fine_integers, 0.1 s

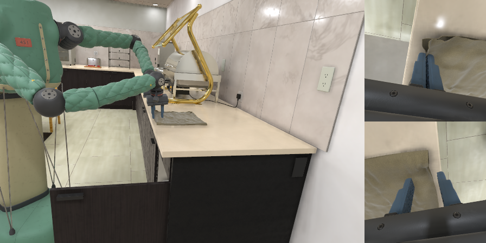R 683 373 918, -5 20 -98, -68 -73 -11, 40. L 526 530 908, 25 -9 -96, 67 73 11, 2. Camera 1428 -616 1248, -49 83 -28, 85 53 8
68312,37274,91788,-27687,10758,1801,3974,52620,52958,90835,10646,26701,159,189

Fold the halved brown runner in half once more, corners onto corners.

67931,37845,90523,-27686,10746,1790,3974,52626,52969,90822,10641,26700,166,175
